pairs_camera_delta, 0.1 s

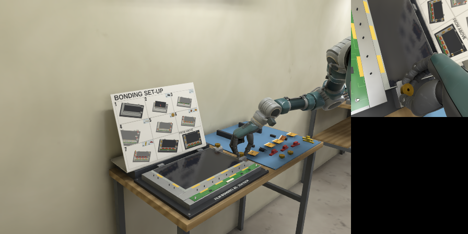R 282 153 1223, 0 95 30, -100 -1 3, 16, tips 15 31 124, 24 61 125, 6 62 125, -10 42 56, -22 42 51. Base. Camera 565, 1 -95 -30

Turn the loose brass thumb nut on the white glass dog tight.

position x=-1 y=+0 z=+0 rotation rx=+0.4 ry=+21.4 rz=+6.7 grip=-15 thumb thumb_x=+4 thumb_y=+35 thumb_z=-16 index index_x=-3 index_y=-16 index_z=-6 middle middle_x=-1 middle_y=-18 middle_z=-9 ring ring_x=+0 ring_y=-1 ring_z=+1 little little_x=+1 little_y=-1 little_z=+0 | base forward=+0 left=+0 turn_left=+0.0
